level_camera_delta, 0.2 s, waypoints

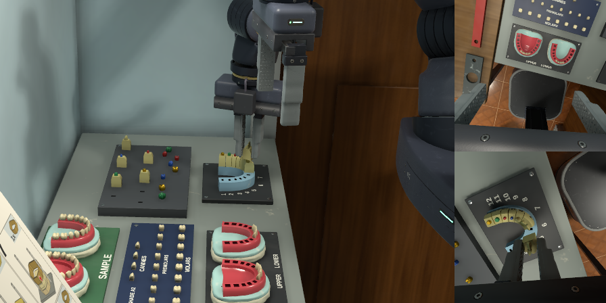R 54 505 1168, 0 100 0, 96 -1 -29, 17. L 72 306 868, 0 100 0, -19 0 98, 110. Base. Camera 580, 2 40 92, 100 -4 0

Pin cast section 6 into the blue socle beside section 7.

R501503500500500500498 L500500500 B500500500
